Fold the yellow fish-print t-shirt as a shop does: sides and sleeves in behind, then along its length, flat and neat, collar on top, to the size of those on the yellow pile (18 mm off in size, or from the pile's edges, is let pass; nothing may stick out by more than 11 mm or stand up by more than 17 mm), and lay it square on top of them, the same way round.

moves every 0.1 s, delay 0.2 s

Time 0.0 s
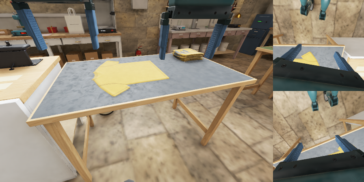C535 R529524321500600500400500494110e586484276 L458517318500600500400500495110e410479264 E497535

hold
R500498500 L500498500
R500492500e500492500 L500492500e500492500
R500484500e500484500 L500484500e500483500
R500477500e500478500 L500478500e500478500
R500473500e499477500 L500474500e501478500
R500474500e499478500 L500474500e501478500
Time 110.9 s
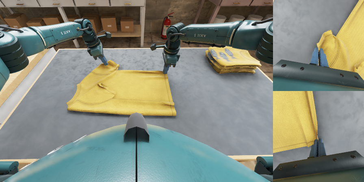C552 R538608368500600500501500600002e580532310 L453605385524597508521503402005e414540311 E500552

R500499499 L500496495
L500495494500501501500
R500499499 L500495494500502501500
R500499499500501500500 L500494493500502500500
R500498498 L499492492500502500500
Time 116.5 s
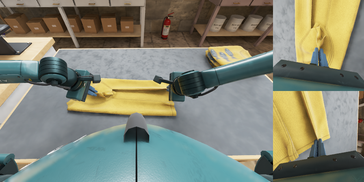C552 R536605335500582557505443582002e602525297 L450603328517593534482537409004e374532280 E500552

R500501497 L500501494501500500500
R500501497 L500501494
R500501496 L500501494501499500500e500498499
R500501496 L500501494501499500500
R500501497 L500501494502500500500
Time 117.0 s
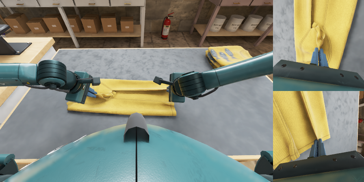C552 R536605334500582557505443582002e602525297 L449603326516592536482538409004e373533279 E500552

R499501498 L500501495
L500501497
hold
R500500500
hold
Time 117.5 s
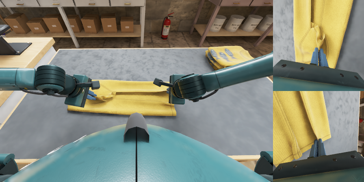C552 R536606333500582557505443582002e602526297 L449604323516591537483540410004e373533278 E500552

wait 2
R500501499498500500500 L500501499
R500502499496500500510 L500501499500500500510
R500502499493500500506 L500501498498500501505
R500501498491500500508 L500501497496501502511
R500501497490500500500e497490500 L499500496495501502500
R500501496489500500509 L499500495494501502519
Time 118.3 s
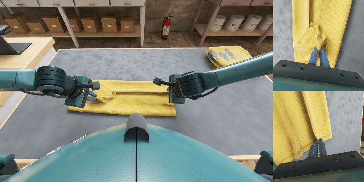C552 R536607332500585553505448585006e602525297 L449604322515592536482539409009e373533278 E500552

R500501497488500500500 L499500495493501502500
R500501497488500500500 L500501495493501503500
R500501497489500500500 L500501496494501503500
R500500497490500500500 L500500497494501502500
R499500497490500500500 L495500496494499503500
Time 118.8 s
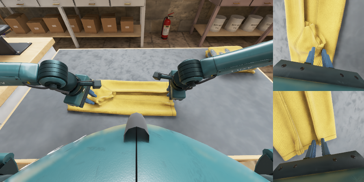C552 R536607331500594534505466594018e601521297 L449605320512596526479528406027e375531280 E500552

R499501496489500500500 L491500495493498504500
R500501495489500500500 L492500493493498504500
R501500494490500500500 L496499492493498504500
R500499494492500500500 L499498491493497505500
R500497495492500500500 L500496491493496504500
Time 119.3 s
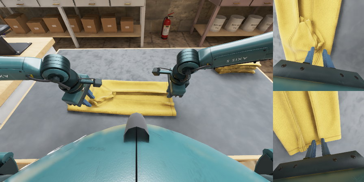C552 R536608329500599515505485599018e599521298 L446605317506599514479515403028e376530282 E500552

R500492496493499499500 L499493492493495502500
R500487496493498500500e498493499 L499489494494494501500
R501483497496498500500 L498484496496493500500e500489497
R502481498499498500500 L497480498498492500500e497490494
R503479498500498500500 L496479500499492500500e496492493
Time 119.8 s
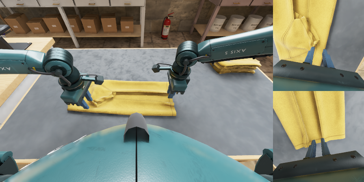C552 R536604326500600501503499600018e599520298 L446601313500600502487502401028e378528285 E500552

R503480500500498500500 L496481502499492500500
R502488500 L497488502500494500500
hold
L500500500500500500500
L500500500
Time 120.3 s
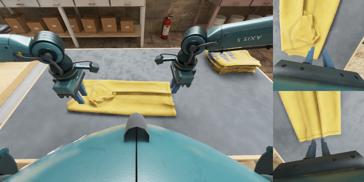C552 R537595326500600500500500600018e601516295 L444592313500600500500500400028e377524282 E500552

R500500500500500500518 L500500500500500500508
R500500502500502500500 L503500500500498500500
R500500503500505500500 L506499500500497500500
R500501505499507501500 L510499499501495500500
R500500506499509501500 L513499499501493501500
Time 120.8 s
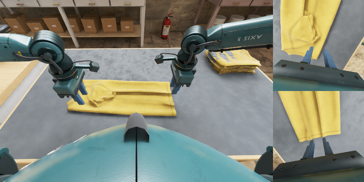C552 R537595326500600500502500600033e601515295 L445592313500600500502500400036e377524282 E500552

R500500507500512501500 L516499498501492501500
R500500508500515501500 L519498498502490500500
R500500510500516501500 L522498498502488500500
R500500511499518501500 L524498498502487500500
R500500511499519501500 L526498498502486500500e524490519
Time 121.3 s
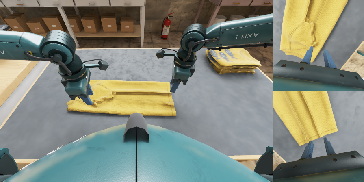C552 R537595330498600500524501597036e600516296 L453591312499600503517503401036e382522288 E500552

R500500511499519501500 L528499498503486500500
R500500511499519501500 L529499498503485500500
R500501511499519501500e496498502 L529499498502485500500
R499500509499518501500e496497502 L528499498502485500500
R499499508499517501500e498498501 L528499498502486499500
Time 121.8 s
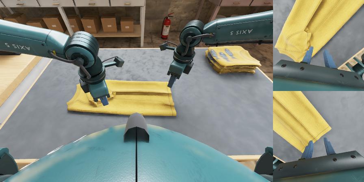C552 R537595336496600499555503583036e599517297 L467590311497600507542508410036e395518298 E500552

R500500507499516501500e499500501 L529500498502486499500
R500501506499515501500e499501501 L529500498502486499500
R500500505499514501500e499501501 L528500498502486500500
R500500504499514501500e499499500 L527500498502487500500
R500500503499513501500 L528500499502487499500
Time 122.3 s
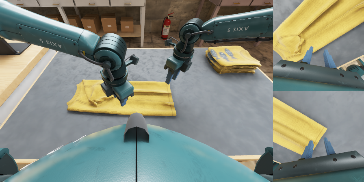C552 R537595339494600498577506563036e597516298 L482590310495599510564510424036e411515306 E500552

R500501503499512501500 L529500500502487499500
R499501503499512501500 L531501503501487499500
R499502503499512501500 L532502506501487499500
R500502503499512501500 L531503505502487499500
R500502502498511500500 L529504501502487500500
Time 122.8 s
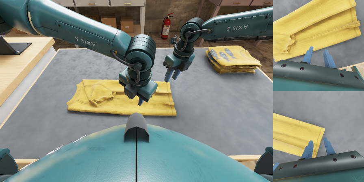C552 R537595341492600498590508543036e597516299 L497590310493599511581512442036e428514311 E500552

R500502502498511500500 L528504499502487500500e532500501
R499503502499510501500 L527505499502487499500e530500499
R499503502499510501500 L526506500502487499500
R500503501499510501500 L526506500502488499500
R500503501499509500500 L527506500502488499500
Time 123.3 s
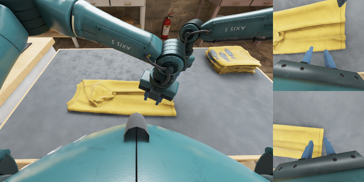C552 R537597342490599497597510524036e596516299 L512593311491599513592513464036e445515312 E500552

R500504501499508500500 L526507499501488499500
R499504501499508500500 L525508499501489499500
R499503501499507501500 L523508500502490500500
R499503501499505501500 L521507500502491500500
R500503501499504500500 L519506500501492499500
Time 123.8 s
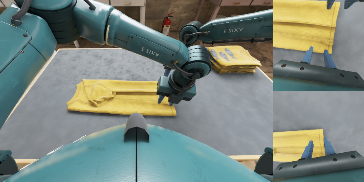C552 R537598343489599497599511508036e596517300 L526596311489599513598513484036e460519310 E500552

R500503500499504500500 L516505500501493499500
R500502500500503500500 L513504500501494499500
R500501500500502500500 L510503499501496500500
R499501500 L507502500500497500500
L504501500
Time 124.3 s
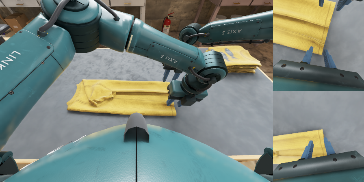C552 R536600343488599497599512501036e595518300 L535599311488598514599512498036e470522308 E500552

hold
hold
R500502500 L500502500
R501504500500501500500 L500504500
R501507500 L499507499
R500509500 L499509498
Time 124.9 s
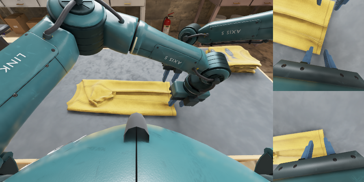C552 R536600343488599496599512501036e595518300 L536600311488598514599512500036e472523307 E500552

R500511500 L499510498
R500511500 L499511498
R500512500 L498511498500501500500
R500512500500501500500e497503503 L498511498
R500511500e498502502 L499511498
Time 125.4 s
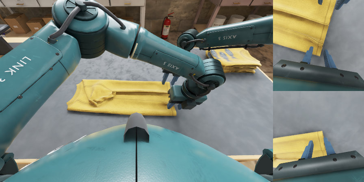C552 R536605343488599497599512500036e595520301 L536604310488598514599512500036e472525307 E500552

R500510500e498503502 L499510498e500510502
R500508500 L499508498e497513503
R500506500 L499505499e498510502
Le499506501
hold
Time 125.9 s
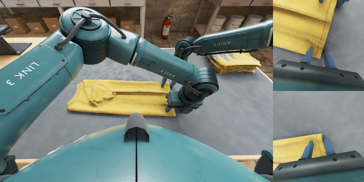C552 R536610343488599497599512499036e594522303 L535610309488598514599512499036e472530308 E500552

R500505500499500501500
hold
hold
R499504500500500501494 L499504499499501501496
R498504500500500502490 L498504499499501502492
